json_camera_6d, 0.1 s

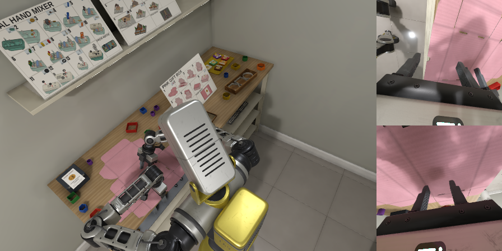R -238 243 1274, -22 87 44, 75 44 -49, 46. L -159 314 1134, -8 54 84, -75 -59 30, 84. Base. Camera 1133, -10 -66 -74
{"right": {"position": [-0.238, 0.243, 1.274], "rotation": [0.624, -0.223, 0.749, 0.750, 0.438, -0.495], "gripper": 0.046}, "left": {"position": [-0.159, 0.314, 1.134], "rotation": [-0.653, 0.608, -0.452, -0.753, -0.585, 0.301], "gripper": 0.084}, "base": [0.000, 0.000, 0.000]}

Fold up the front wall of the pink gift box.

{"right": {"position": [-0.243, 0.269, 1.290], "rotation": [0.624, -0.223, 0.749, 0.750, 0.442, -0.493], "gripper": 0.046}, "left": {"position": [-0.155, 0.320, 1.150], "rotation": [-0.654, 0.607, -0.451, -0.743, -0.628, 0.231], "gripper": 0.080}, "base": [0.000, 0.000, 0.000]}
